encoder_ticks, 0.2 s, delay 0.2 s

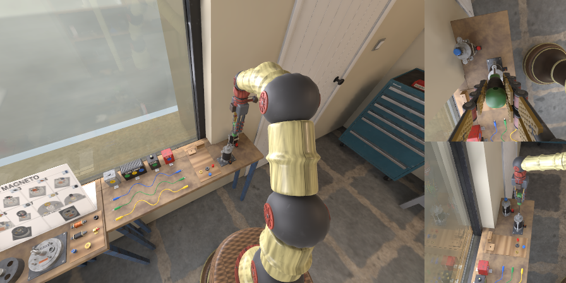R joints 11 21 20 79 0 60 -107, 662 -118 295, -1 0 -100, -99 -11 1, 31. Torso joints 284. Camera 55 171 952, 63 -16 -76, -24 -97 0
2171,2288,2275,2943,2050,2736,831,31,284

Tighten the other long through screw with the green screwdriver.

2169,2294,2281,2945,2047,2724,858,18,284
